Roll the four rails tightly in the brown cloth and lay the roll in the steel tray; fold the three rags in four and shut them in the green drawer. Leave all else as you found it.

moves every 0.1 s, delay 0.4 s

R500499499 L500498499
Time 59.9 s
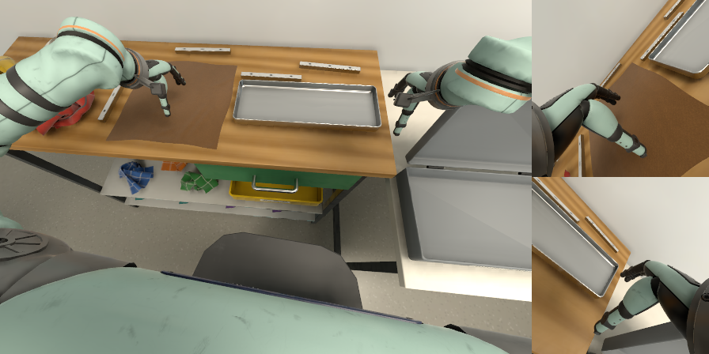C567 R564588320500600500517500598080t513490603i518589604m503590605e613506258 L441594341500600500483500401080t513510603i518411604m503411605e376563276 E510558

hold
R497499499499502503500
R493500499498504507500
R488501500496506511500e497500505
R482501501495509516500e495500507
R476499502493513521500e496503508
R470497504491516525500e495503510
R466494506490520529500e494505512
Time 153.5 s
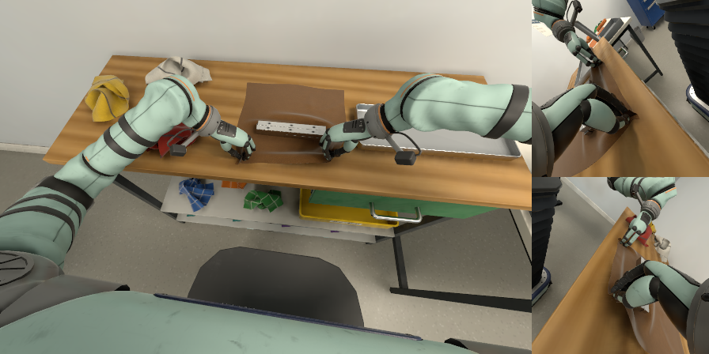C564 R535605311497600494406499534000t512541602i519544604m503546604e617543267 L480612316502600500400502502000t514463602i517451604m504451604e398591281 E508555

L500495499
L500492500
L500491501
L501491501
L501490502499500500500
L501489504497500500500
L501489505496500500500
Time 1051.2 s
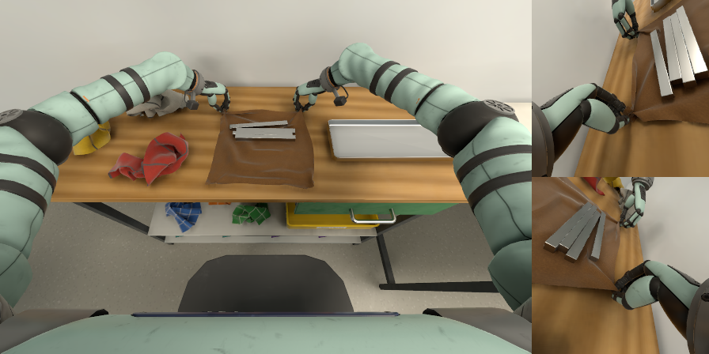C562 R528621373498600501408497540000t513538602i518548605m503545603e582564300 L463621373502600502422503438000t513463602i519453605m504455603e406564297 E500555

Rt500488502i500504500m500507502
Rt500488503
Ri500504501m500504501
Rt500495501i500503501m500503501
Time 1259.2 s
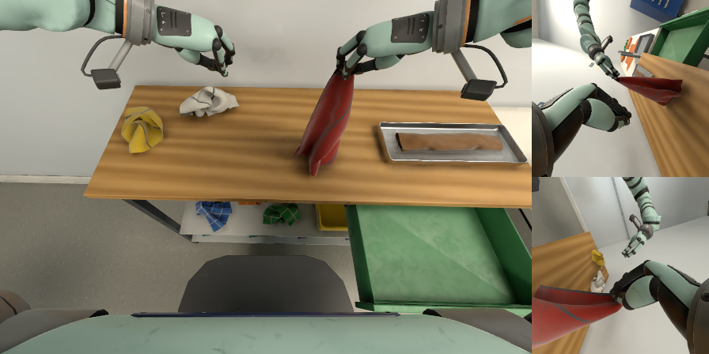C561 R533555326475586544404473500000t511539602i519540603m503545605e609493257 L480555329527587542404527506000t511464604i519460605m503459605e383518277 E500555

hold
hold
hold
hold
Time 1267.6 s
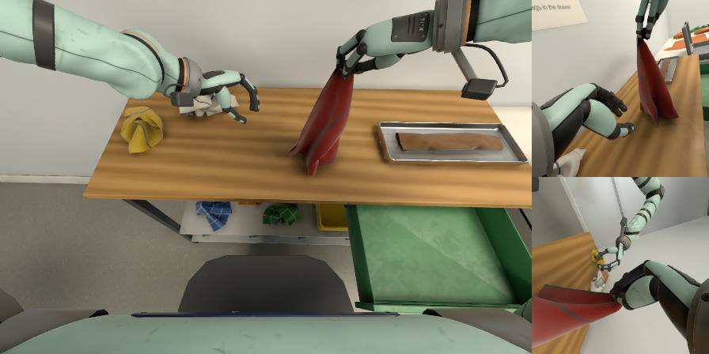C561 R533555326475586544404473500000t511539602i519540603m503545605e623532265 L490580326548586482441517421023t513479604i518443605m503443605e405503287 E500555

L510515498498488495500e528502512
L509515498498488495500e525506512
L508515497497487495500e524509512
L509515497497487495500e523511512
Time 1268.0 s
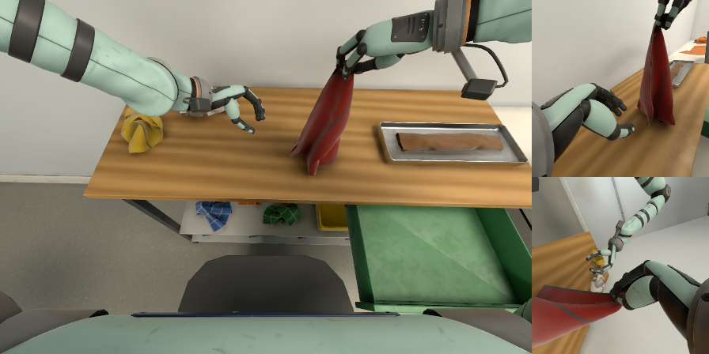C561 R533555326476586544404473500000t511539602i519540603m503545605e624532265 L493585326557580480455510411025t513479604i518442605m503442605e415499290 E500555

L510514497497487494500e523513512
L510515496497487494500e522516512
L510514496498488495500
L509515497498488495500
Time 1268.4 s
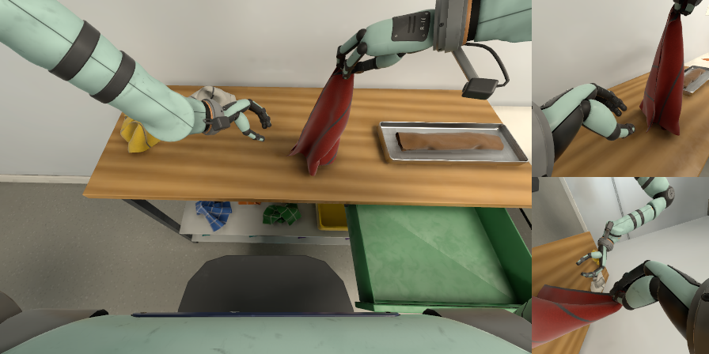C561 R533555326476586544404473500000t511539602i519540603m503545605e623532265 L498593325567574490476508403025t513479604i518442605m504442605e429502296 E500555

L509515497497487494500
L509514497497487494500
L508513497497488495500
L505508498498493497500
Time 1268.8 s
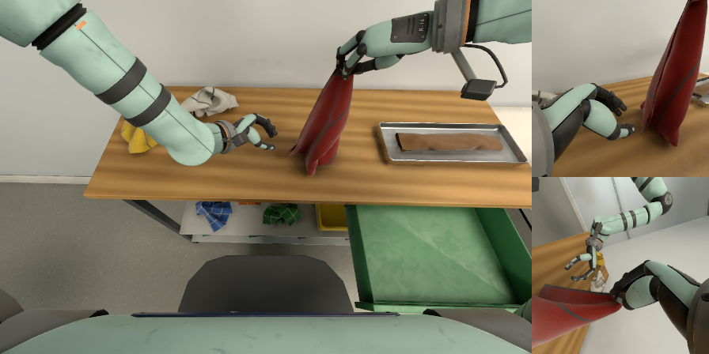C561 R533555326475586544404473500000t511539602i519540603m503545605e623532265 L502599325573568499493505400025t513479604i518442605m504442605e436508300 E500555

hold
hold
L499498498
hold
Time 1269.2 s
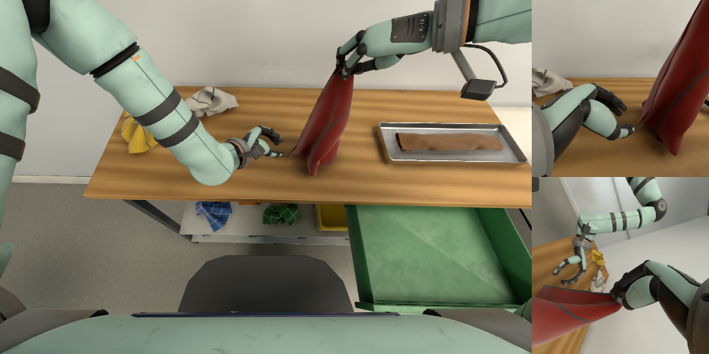C561 R533555326475586544404473500000t511539602i519540603m503545605e623532265 L507606324578562510512500401025t513479604i518442605m504442605e443516303 E500555

L502500499
L504502499
L504502499
L504502499
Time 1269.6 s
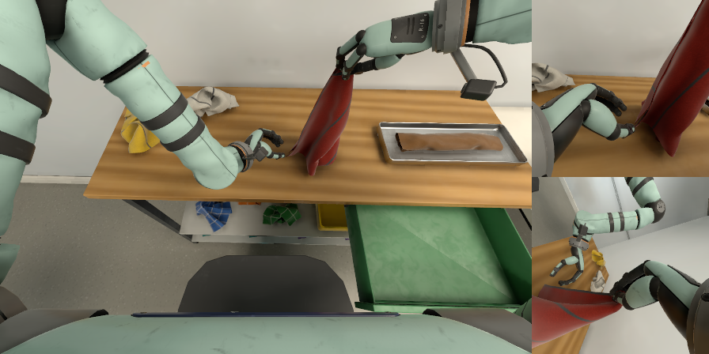C561 R533555326475586544404473500000t511539602i519540603m503545605e623532265 L507607324578562511514500401025t513479604i518442605m504442605e444517304 E500555

L504502498
L504503498
L504503499
L504502499e500507502
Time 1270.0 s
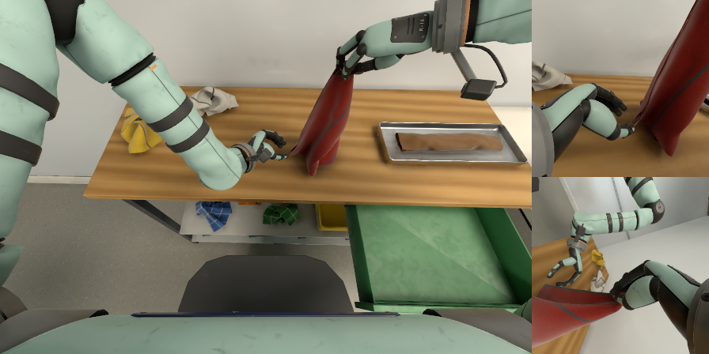C561 R533555326475586544404473500000t511539602i519540603m503545605e623532265 L510608324578562511514500401025t513479604i518442605m504442605e446519304 E500555

L502501497e497507502
Re499504502 L500499495e494506502
L499498495e497504501
L499499495e498504501
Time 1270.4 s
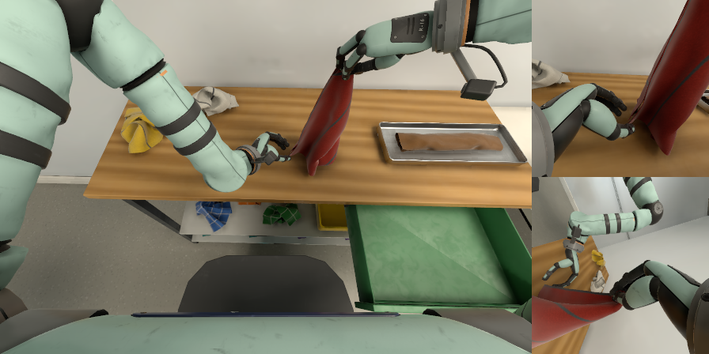C561 R533555326475586544404473500000t511539602i519540603m503545605e623532265 L512610324578562511514500401025t513479604i518442605m504442605e447521305 E500555

L500498495e501501500
L500499495e502501500
L500498495
L500498495
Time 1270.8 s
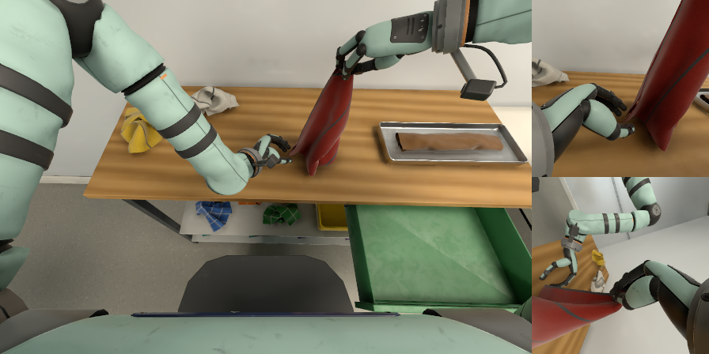C561 R533555326475586544404473500000t511539602i519540603m503545605e623533265 L512610323578562511514500401025t513479604i518442605m504442605e446523305 E500555

L500499495
L500499495
hold
L499498498
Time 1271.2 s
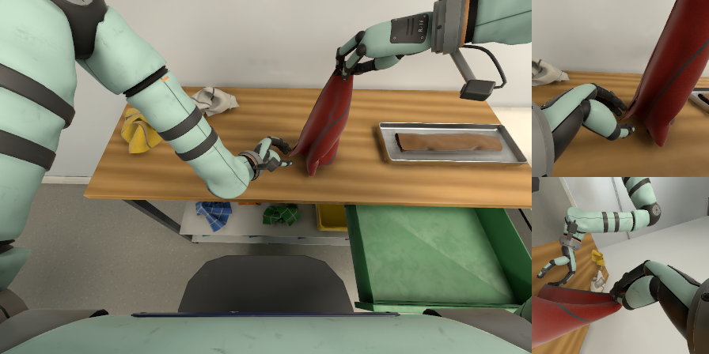C561 R533555326475586544404473500000t511539602i519540603m503545605e623533265 L512611321578562511514500401025t513479604i518442605m504442605e447523305 E500555

hold
hold
hold
hold
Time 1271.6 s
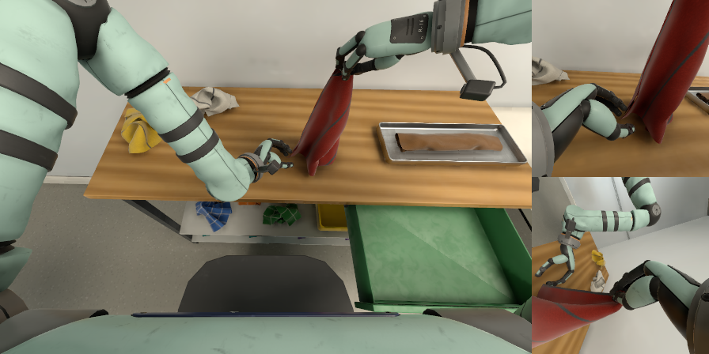C561 R533555326475586544404473500000t511539602i519540603m503545605e623533265 L513611320578562511514500401025t513479604i518442605m504442605e448523305 E500555

hold
L498499499
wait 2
L499498499
hold
L498499500
L496501501
L495503503
L495503503e493508502
L495503503e488510503
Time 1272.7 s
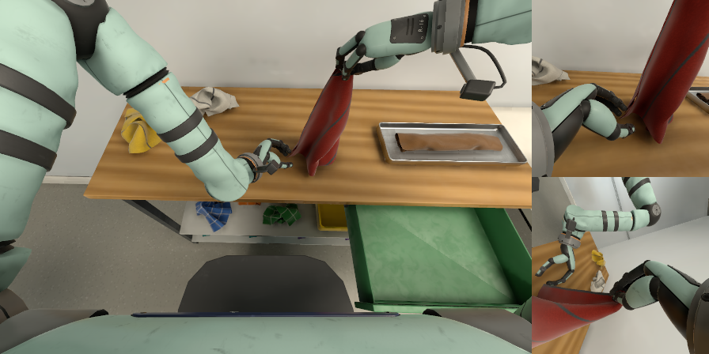C561 R533555326475586544404473500000t511539602i519540603m503545605e623533265 L512611320578562511514500401025t513479604i518442605m504442605e447523305 E500555

L495503503e486511503
L497503503e491509502
L501503501
L504503500
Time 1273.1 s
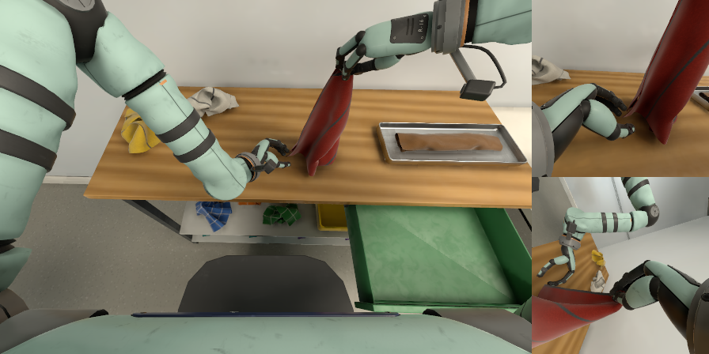C561 R533555326475586544404473500000t511539602i519540603m503545605e623533265 L511612321578562511514500401025t513479604i518442605m504442605e445524306 E500555

L505503500
L505503500
L504503500
L503502499
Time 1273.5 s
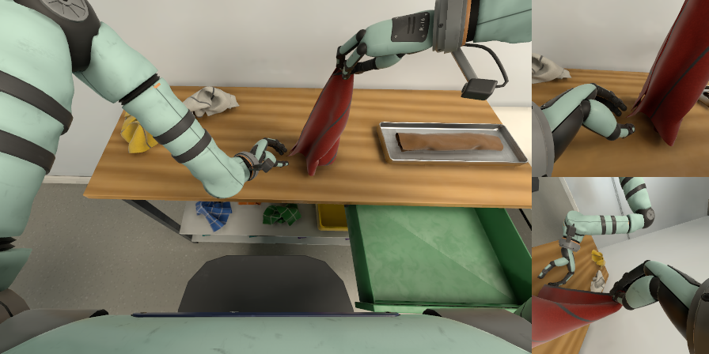C561 R533555326475586544404473500000t511539602i519540603m503545605e623533265 L510614322578562511514500401025t513479604i518442605m504442605e442528307 E500555

L502500496
L501499494
L501499494
L501499494
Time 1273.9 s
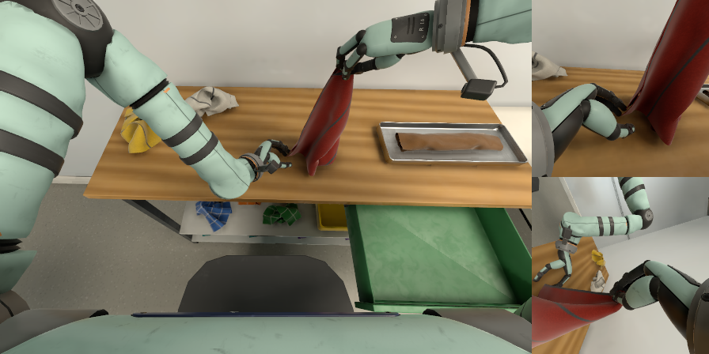C561 R533555326475586544404473500000t511539602i519540603m503545605e623533265 L513616323578562511514500401025t513479604i518442605m504442605e444530307 E500555

L501499494
L501499494
L501499494
L501499494
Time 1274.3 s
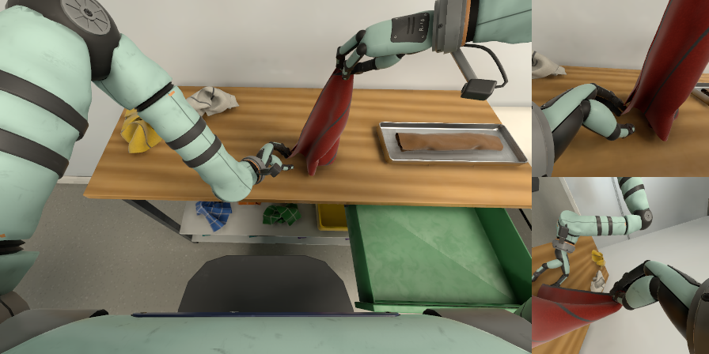C561 R533555326475586544404473500000t511539602i519540603m503545605e623533265 L514616321578562511514500401025t513479604i518442605m504442605e445531307 E500555

L501499494
L500499495
hold
hold
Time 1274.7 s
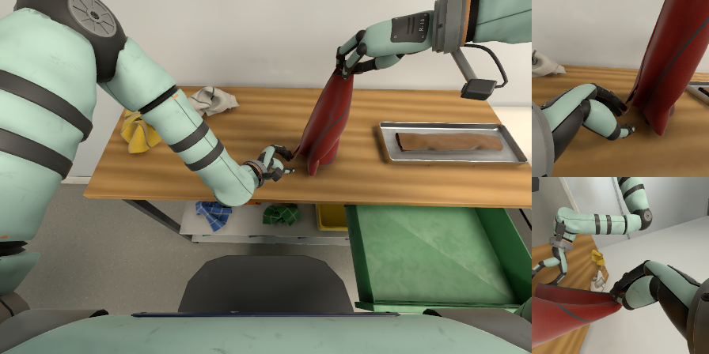C561 R533555326475586544404473500000t511539602i519540603m503545605e623533265 L515617319578562511514500401025t513479604i518442605m504442605e447531307 E500555

hold
hold
L500498499501495500500e501504501
L501498498501490500500t500499500i500501500m500501500e502512501
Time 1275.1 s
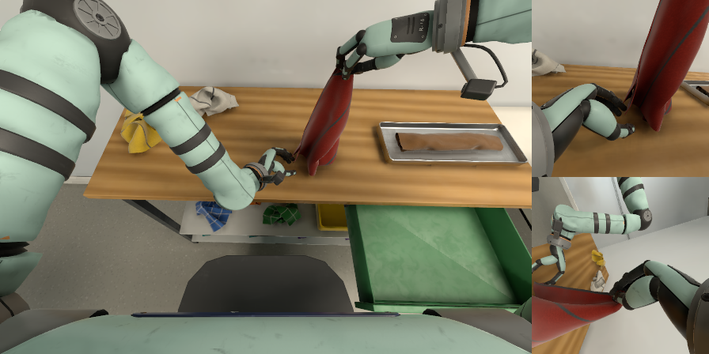C561 R533555326475586544404473500000t511539602i519540603m503545605e623533265 L515617318578562511514500401025t513479604i518442605m504442605e447532307 E500555

L501499498500488500500t500495499i499503499e500515502
L501499499500488500500t500498500i500502500m500502500e501517501
L501499499500488500500t500496500i500502500e501517501
L501498499500488500500t501491498i500505499m500503499e502516500
L501499498500488499500t501500500i499500500m500501500e503517500
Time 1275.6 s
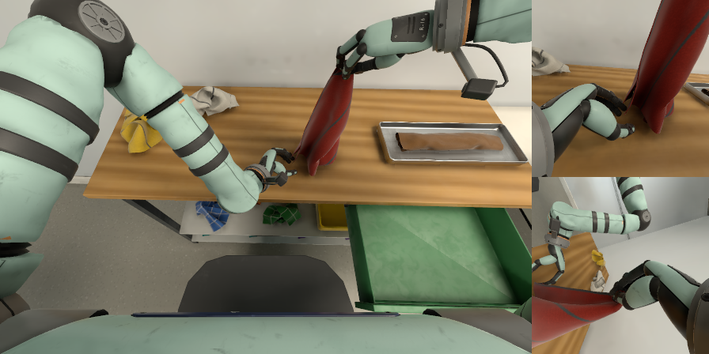C561 R533555326475586544404473500000t511539602i519540603m503545605e623533265 L516617318577562517521500402025t513479604i518442605m504442605e448534307 E500555

L501499498501488499500t500495499i500504499m500503499e504517500
L501498498501488500500t499504501i500499501m500501500e505517499
L502498499500489500500t500497500i500502500e505515499
L503496500500493500500t500504501i500498501e502511499
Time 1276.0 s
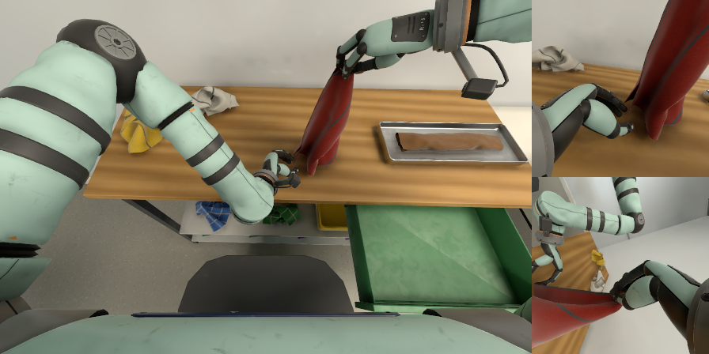C561 R533555326475586544404473500000t511539602i519540603m503545605e623533265 L516617318572562531539500408017t513474604i518445605m504444605e449540307 E500555

L505493501e498506500
L505491501m500500501e496504500
L505491501e496504500
L505491502e497504500
